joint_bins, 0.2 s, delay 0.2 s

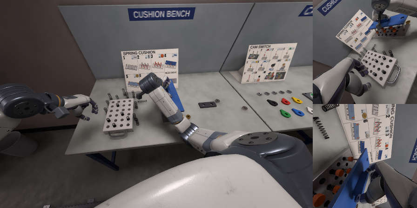R joints 29 10 -21 113 -37 -114 -5, 526 -299 152, -18 -65 -74, 96 -26 0, 50, tips 16 2 125, 16 90 127, 7 45 63, -10 43 56, -22 41 51. L joints 65 51 -58 121 71 -73 18, 494 127 192, 0 0 -100, -70 72 0, 25, tips 15 -27 124, 24 -67 125, 6 -67 126, -10 -40 66, -21 -39 59. Torso joints 718. Base. Camera 122 -33 586, 59 -27 -76, -41 -91 0

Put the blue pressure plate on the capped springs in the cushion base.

126 128 128 128 128 130 130 93 128 128 128 128 128 128 128 128 128 128 128 128 128 128 128 128 128 128 128 128 128 128 68 128 128 128 128 128 128 128 128 128 128 128 128 128 128 128 128 128 128 128
